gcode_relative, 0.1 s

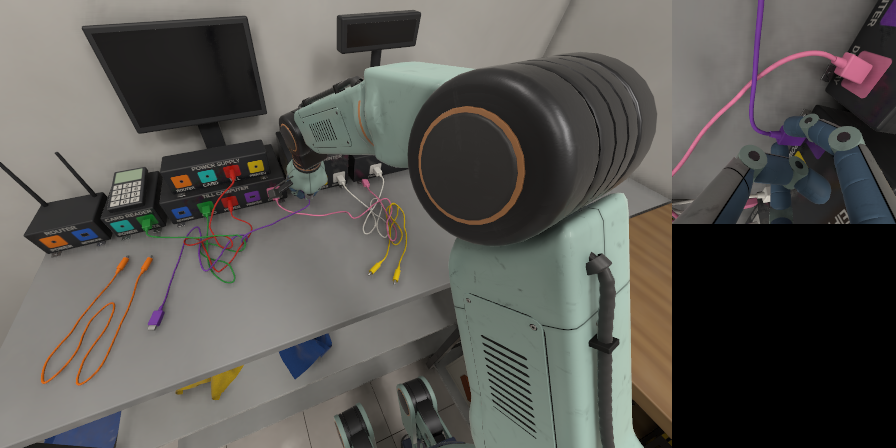R 609 68 42, 40 -4 -92, 91 -12 40, 23, tips 0 28 103, 14 0 145, -15 4 147. Base. Head -21 47. Camera 90 182 490, 64 -24 -73, -35 -94 0

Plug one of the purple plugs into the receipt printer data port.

G91 G1 X0.0 Y0.0 Z0.0 A0.0 B0.0 C0.0 S7.6
